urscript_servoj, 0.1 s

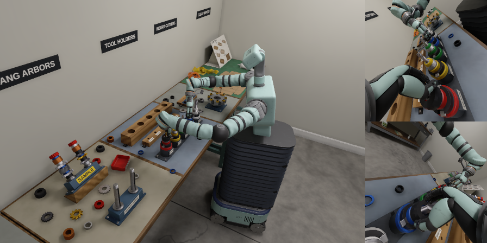R joints 81 27 -51 91 111 -86 4, 472 77 131, 0 1 -100, -7 100 1, 43, tips 11 12 104, 20 68 105, 5 68 106. L joints 67 78 -50 74 152 -93 -43, 548 361 131, 0 -1 -100, -20 98 -1, 3, tips 32 -41 97, 20 -55 105, 5 -59 106. Torso joints 186. Base. Camera 254 1501 1002, 15 -82 -55, -97 -22 6
servoj([1.4158, 0.4725, -0.8859, 1.5814, 1.9430, -1.5071, 0.0642]) # right
rq_move(119) # right
set_thumb([0.011, 0.012, 0.104]) # right
set_index([0.020, 0.068, 0.105]) # right
set_middle([0.005, 0.068, 0.106]) # right
servoj([1.1778, 1.3583, -0.8785, 1.2958, 2.6453, -1.6165, -0.7476]) # left
rq_move(245) # left
set_thumb([0.032, -0.041, 0.097]) # left
set_index([0.020, -0.055, 0.105]) # left
set_middle([0.005, -0.059, 0.106]) # left
set_torso([0.186])
set_base([0.000, 0.000, 0.0000])

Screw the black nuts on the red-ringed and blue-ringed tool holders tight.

servoj([1.4408, 0.4679, -0.8796, 1.5568, 1.9909, -1.5347, 0.0406]) # right
rq_move(115) # right
set_thumb([0.011, 0.011, 0.104]) # right
set_index([0.020, 0.069, 0.105]) # right
set_middle([0.005, 0.070, 0.106]) # right
servoj([1.1989, 1.3733, -0.8954, 1.2856, 2.6392, -1.6021, -0.7263]) # left
rq_move(97) # left
set_thumb([0.014, -0.005, 0.104]) # left
set_index([0.020, -0.074, 0.105]) # left
set_middle([0.006, -0.074, 0.105]) # left
set_base([0.000, 0.000, 0.0004])
